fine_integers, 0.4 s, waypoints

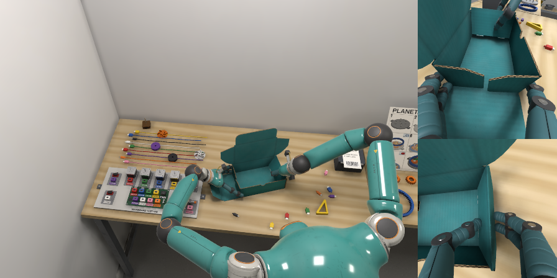R 518 -112 48, 46 9 -88, -5 -99 -12, 19, tips 0 -17 143, 12 18 145, -12 19 145. L 543 95 34, -2 -80 -60, -100 0 3, 126, tips 0 76 145, 12 -80 144, -12 -72 147. Base. Camera -320 407 1406, 63 -15 -76, -26 -96 -3
51824,-11151,4820,-29441,1119,-7200,1870,0,-1744,14323,1151,1764,14482,-1152,1908,14525,54320,9459,3433,16674,-16390,8059,12610,0,7601,14525,1151,-7955,14368,-1152,-7207,14742,0,0,0

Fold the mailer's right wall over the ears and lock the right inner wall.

51728,-11770,3490,-29756,949,-8193,0,0,-1017,14237,1151,1109,14384,-1151,1172,14412,54288,9293,3438,16633,-16391,8036,11896,0,6700,14820,1151,-7316,14650,-1152,-6299,15042,-5,-3,-2
